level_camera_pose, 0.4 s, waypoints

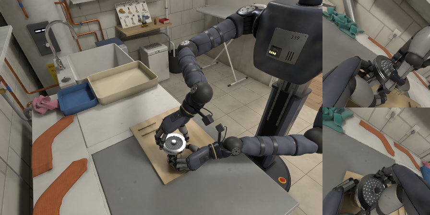R 6 558 459, 0 100 -2, -98 0 -22, 88, tips 14 -3 125, 21 99 126, 4 99 125, -12 94 121, -27 95 107. L 6 616 458, -81 28 52, 54 0 84, 46, tips 16 -16 124, 21 -77 125, 4 -78 125, -13 -76 122, -28 -72 109. Base. Camera 684, -5 64 77, 100 8 0
R501640365500600498402500478088t500500500i500500500m500500500r500500500l500500500 L502654365419528552554500584046t500500500i500500500m500500500r500500500l500500500 B500500500

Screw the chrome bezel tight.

R501640365500600500411500546073t501504500i500498501m500498500r500500501 L502654365419528552554500584032t501463489i499523495m500514496r501505499l500502500
